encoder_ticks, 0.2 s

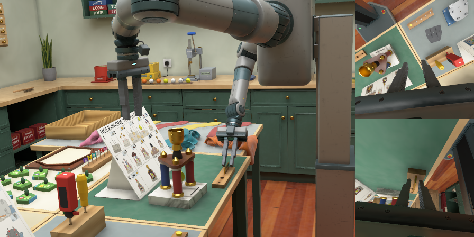R joints 61 57 -130 116 -118 3 -30, 304 -172 40, -1 71 -70, -100 -1 0, 22. L joints 119 66 -123 127 95 -79 -144, 462 360 368, 0 0 -100, 36 93 0, 39. Torso joints 875. Base. Camera -126 1547 642, 34 -91 -22, -94 -34 -6
2739,2702,572,3369,709,2084,1701,22,3405,2801,652,3499,3134,1154,413,39,875,0,0,2048

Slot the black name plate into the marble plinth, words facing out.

2734,2699,573,3362,708,2081,1699,22,3405,2802,652,3499,3133,1154,413,39,875,0,0,2048
